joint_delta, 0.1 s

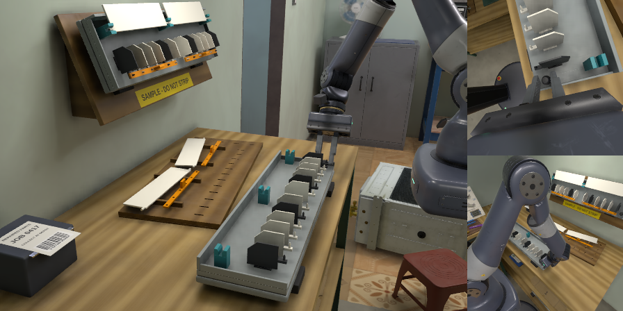R joints 22 44 109 42 48 -146, 391 -12 62, 0 53 -85, 100 0 -1, 23. Torso joints 530. Base. Camera 265 1096 467, 30 -89 -34, -94 -33 2

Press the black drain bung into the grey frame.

R501496501499504501504 B500500500
